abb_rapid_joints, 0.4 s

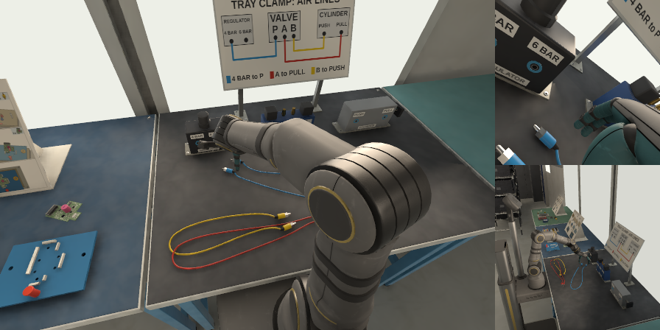R joints 10 6 28 116 -47 41 78, 484 60 45, 0 0 -100, 88 -48 0, 68, tips 13 -1 105, 18 79 106, 3 79 106. Torso joints 436. Base. Head -12 49. Camera 16 143 555, 64 -14 -75, -21 -98 0
MoveAbsJ [10.3,5.6,28.5,116.3,-46.7,40.9,77.6], vmax, fine, tool0;
g_MoveTo 67.8;
Set_thumb [12.7,-1.2,104.6];
Set_index [17.7,79.2,105.7];
Set_middle [3.5,79.1,105.6];
Set_torso [435.9];
Set_base [0.0,0.0,0.0];
Set_head [-11.9,48.9];

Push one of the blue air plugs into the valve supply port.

MoveAbsJ [10.3,8.0,28.2,111.9,-46.2,42.6,75.4], vmax, fine, tool0;
g_MoveTo 67.7;
Set_thumb [12.9,-0.6,104.9];
Set_index [17.6,79.7,105.6];
Set_middle [3.6,79.3,105.6];
